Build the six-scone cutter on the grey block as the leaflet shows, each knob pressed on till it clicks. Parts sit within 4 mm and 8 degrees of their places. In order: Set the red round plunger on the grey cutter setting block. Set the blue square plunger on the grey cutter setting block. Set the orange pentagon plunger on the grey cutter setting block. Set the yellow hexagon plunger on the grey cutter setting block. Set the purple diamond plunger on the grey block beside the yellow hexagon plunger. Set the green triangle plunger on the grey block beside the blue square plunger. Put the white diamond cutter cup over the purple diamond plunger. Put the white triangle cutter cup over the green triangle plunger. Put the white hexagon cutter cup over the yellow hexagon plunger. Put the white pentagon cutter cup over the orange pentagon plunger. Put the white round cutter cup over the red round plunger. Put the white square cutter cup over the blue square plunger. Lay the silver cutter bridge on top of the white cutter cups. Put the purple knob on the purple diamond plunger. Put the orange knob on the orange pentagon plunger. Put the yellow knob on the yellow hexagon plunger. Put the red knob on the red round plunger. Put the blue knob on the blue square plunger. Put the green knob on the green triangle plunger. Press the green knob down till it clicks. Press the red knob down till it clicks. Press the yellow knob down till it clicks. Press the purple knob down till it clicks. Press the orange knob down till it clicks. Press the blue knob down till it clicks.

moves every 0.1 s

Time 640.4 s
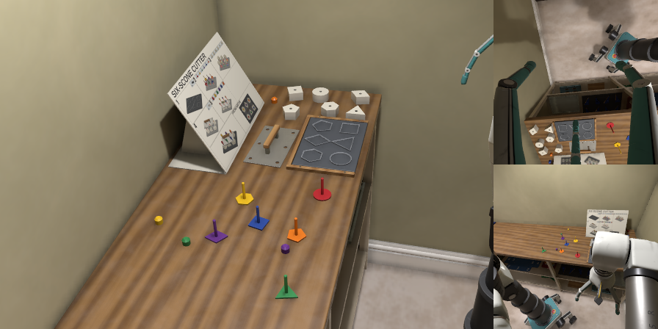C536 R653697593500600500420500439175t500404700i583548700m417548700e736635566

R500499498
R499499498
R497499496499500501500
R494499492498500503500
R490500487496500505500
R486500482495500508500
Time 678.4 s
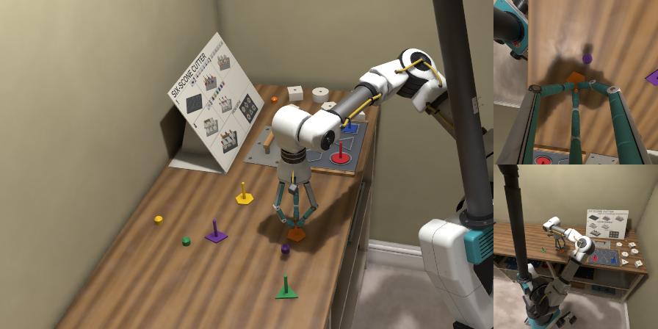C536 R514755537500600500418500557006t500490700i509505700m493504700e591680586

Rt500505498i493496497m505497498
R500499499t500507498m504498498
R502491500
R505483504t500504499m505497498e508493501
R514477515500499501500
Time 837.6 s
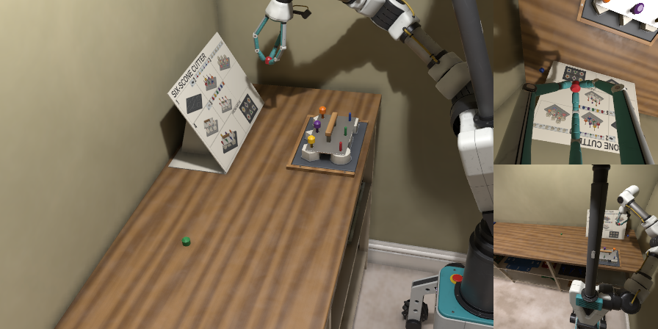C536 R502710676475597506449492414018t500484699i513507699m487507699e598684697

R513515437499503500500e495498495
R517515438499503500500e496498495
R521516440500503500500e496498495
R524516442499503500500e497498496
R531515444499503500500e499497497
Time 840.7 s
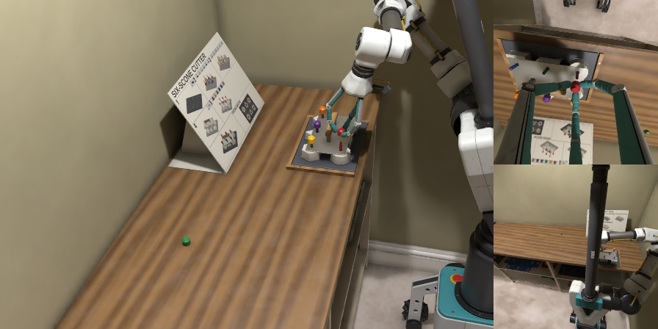C536 R552740615477597511437494422018t500484698i513507699m486507699e601675692

R500517498
R501513499
R501510499
R500508499
R500507499
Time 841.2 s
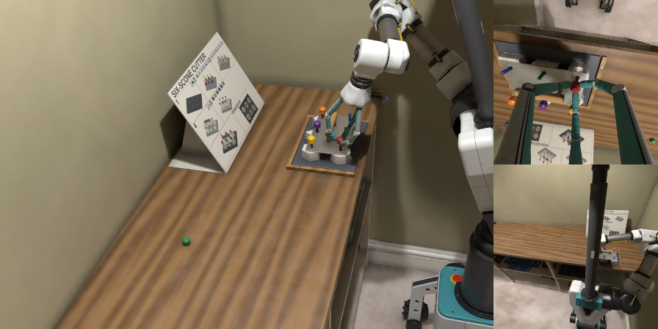C536 R552746615477597512437495422018t500484698i513507699m487507699e598677692

R501504499
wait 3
Rt500504499i495496498
Rt500501500i498499500m502499500
Rt500499500i501500500m499500500
Rt500499500i501501500m499501500
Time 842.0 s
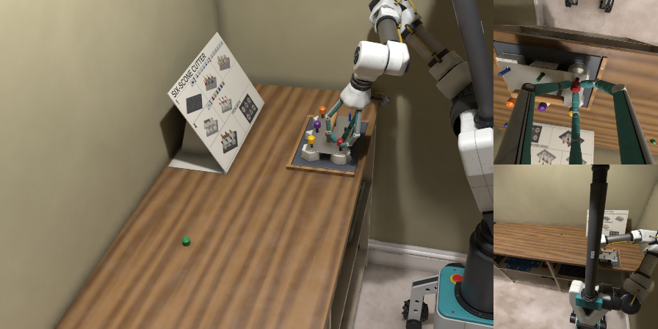C536 R552747615477597512437495422020t500483699i514508699m486508700e598678692

Rt500498500i502501500m498501500
Rt500498500i502501500m498501500
Rt500497500i503501500m497502500
Ri503502500m496502500
Rt500498500i503502500
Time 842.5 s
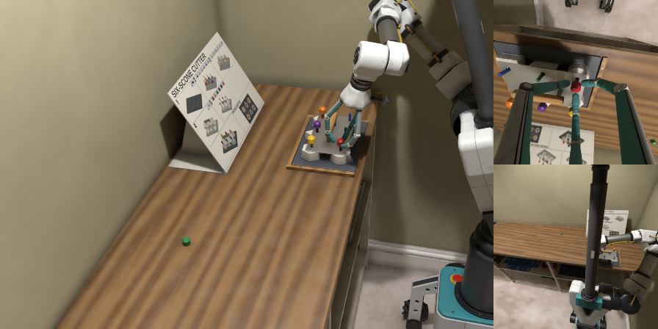C536 R552748615477597512437495422028t500480699i517510699m482510700e598678692

Rt500498501m498501500
R501497498m499501500
R503487497e505494499
R501477498e508491499
R486470507500498500500
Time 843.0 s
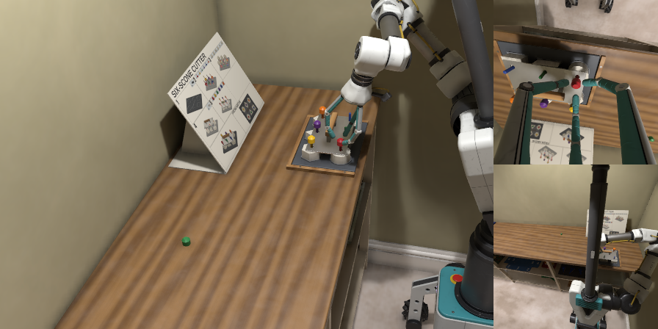C536 R552743614477597512437495422032t500478700i519511699m480511700e599676691

R466470518499497498500
R451474527499496497500
R445478530499496498500i501500501e492514505
R446479532499495499500e492512503
R448479535500495499500e491511501
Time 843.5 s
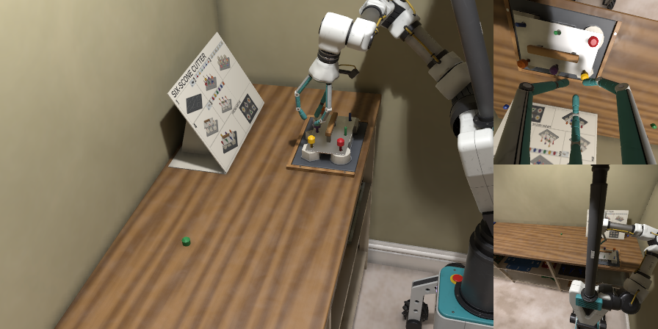C536 R530732627480598509443496418033t500478700i520511700m480511700e597680693

R450479539500495498500e490510499
R454479542500496498500e490509498
R459478546499496499500e493508500
R465476550499495499500e495508501
R472476555499495499500e498503501
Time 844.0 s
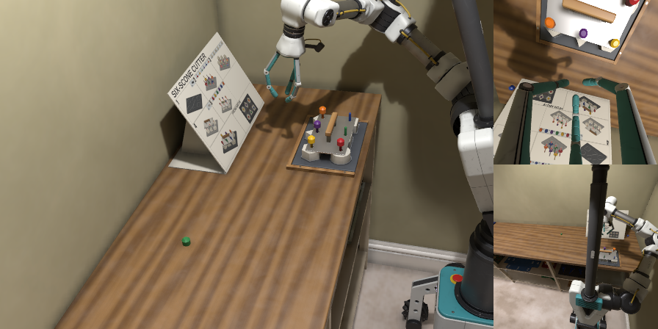C536 R511722648483598505449496414033t500478700i520511700m480511700e594683692

R478476557500495499500e504494499
R487475559500496499500e507491500
R495475560500496499500e506496503
R501477562499496499500e507499506
R507479562499495498500e511496505
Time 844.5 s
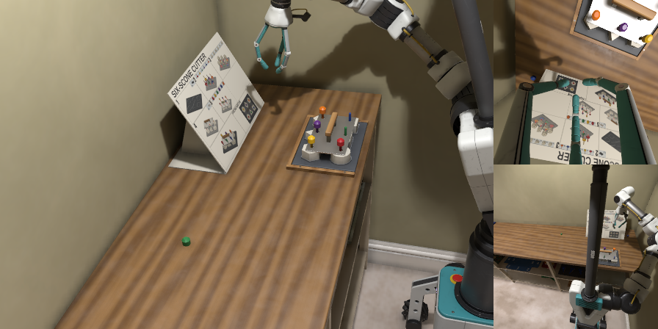C536 R506712675486599502455495411033t500478700i520511700m480511700e597681693

R513479561499495498500e511493504
R518478560500495499500e509496506
R521480559500495499500e507498506
R522482557499496498500
R520484548
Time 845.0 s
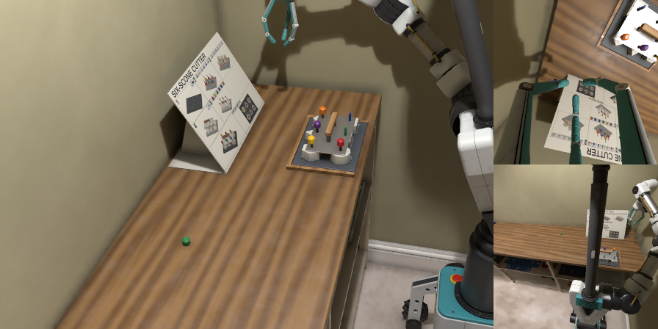C536 R514704703489599499461494408033t500478700i520511700m480511700e602678696

R516487536
R509492520501499500500
hold
R502498500
hold
hold
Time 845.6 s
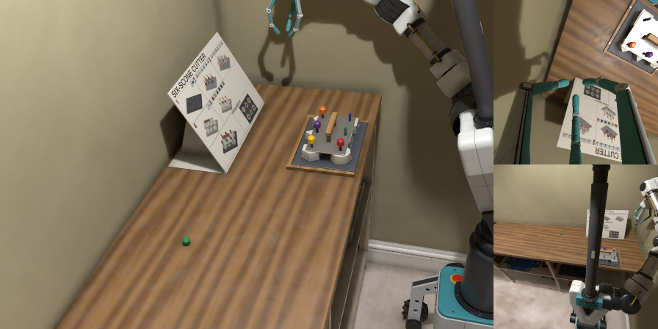C536 R517702710489599499462495408033t500478700i520511700m480511700e603678696

hold
hold
R501499497
hold
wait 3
B505508500
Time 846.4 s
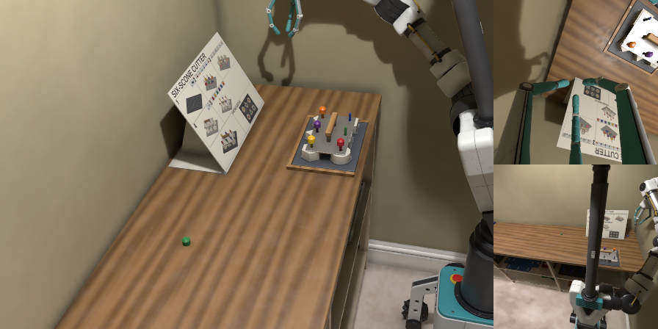C536 R517702710489599499462495408033t500478700i520511700m480511700e603678696

B513521500
B522534499
B526541500
B526541500
B522535500
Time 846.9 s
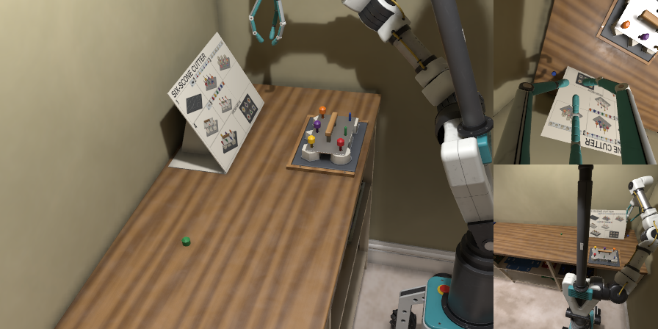C536 R501701696489599499462495407033t500478700i520511700m480511700e587678682

B515522500
B507507500
hold
hold
hold
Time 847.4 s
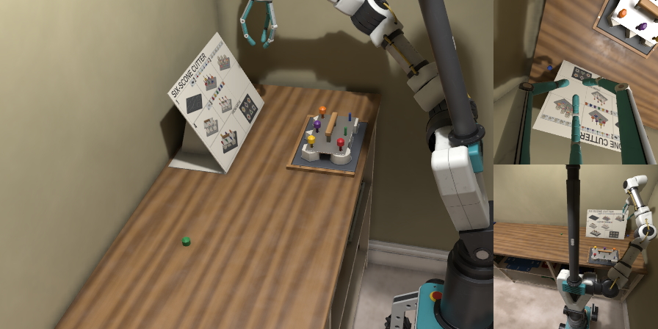C536 R497701693489599499462495408033t500478700i520511700m480511700e583678680

hold
hold
hold
hold
hold
